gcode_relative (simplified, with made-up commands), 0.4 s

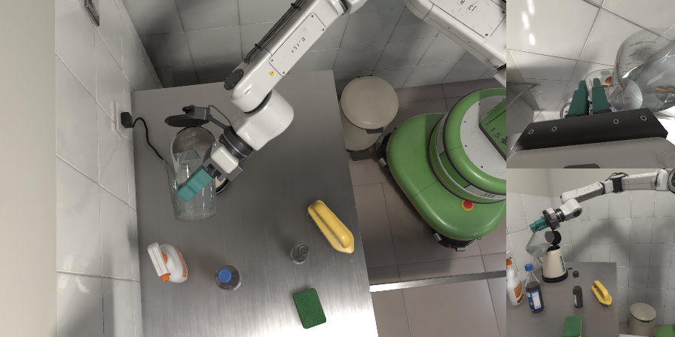R 959 -244 336, 93 13 -34, -24 -46 -85, 12. Camera 941 -1 1249, -12 -23 -97, -85 53 -1

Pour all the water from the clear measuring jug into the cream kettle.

G91 G1 X-5.9 Y-10.8 Z6.5 A5.4 B-3.0 C-0.1 S0.1
